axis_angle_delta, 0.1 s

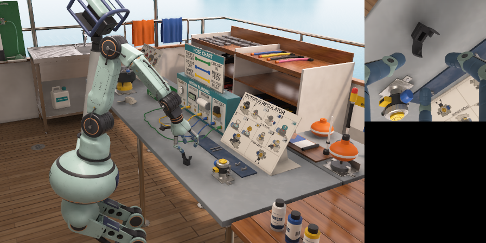R 370 -139 113, 33 14 -93, 77 53 35, 59, tips 0 -38 147, 33 19 147, -32 19 147. Base. Camera 50 -1683 883, 17 91 -38, 98 -19 0

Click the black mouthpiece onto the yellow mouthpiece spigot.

position: -0.6 0.6 -0.8; rotation: -0.27 0.01 0.96 13.2; gripper: 6.0; thumb: 0.0 0.0 0.0; index: 0.0 0.0 0.0; middle: 0.0 0.0 0.0
